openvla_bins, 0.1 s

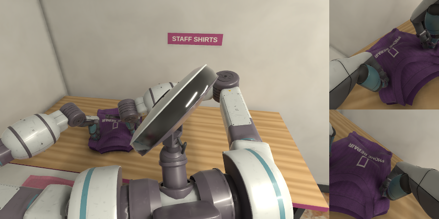R -167 131 1118, 2 85 53, 10 -53 84, 0, tips 20 54 153, 30 63 155, 6 59 153. L -371 148 1100, 2 85 53, -4 53 -84, 0, tips 20 -53 153, 30 -63 155, 5 -58 153. Base. Camera 1573, -2 -84 -54

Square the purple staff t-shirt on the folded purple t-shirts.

128 128 128 128 128 128 0 128 128 128 128 128 128 128 128 128 128 128 127 128 128 128 0 128 128 128 128 128 128 128 128 128 128 128 128
